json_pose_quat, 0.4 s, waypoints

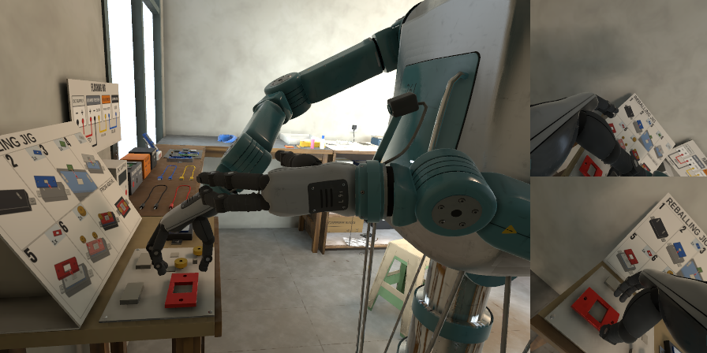R 491 -18 47, 1 0 -100, 99 14 1, 54, tips 15 12 124, 23 82 126, 7 81 125. L 382 103 257, 60 -80 -1, -78 -59 21, 96, tips 15 12 123, 21 -106 124, 4 -106 125. Camera 375 491 347, -4 -97 -25, -100 3 6
{"right": {"position": [0.491, -0.018, 0.047], "rotation": [0.005, 0.657, 0.754, 0.004], "gripper": 0.054, "thumb": [0.015, 0.012, 0.124], "index": [0.023, 0.082, 0.126], "middle": [0.007, 0.081, 0.125]}, "left": {"position": [0.382, 0.103, 0.257], "rotation": [0.379, 0.666, -0.249, 0.593], "gripper": 0.096, "thumb": [0.015, 0.012, 0.123], "index": [0.021, -0.106, 0.124], "middle": [0.004, -0.106, 0.125]}}

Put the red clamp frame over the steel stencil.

{"right": {"position": [0.488, -0.003, 0.040], "rotation": [0.005, 0.657, 0.754, 0.005], "gripper": 0.055}}
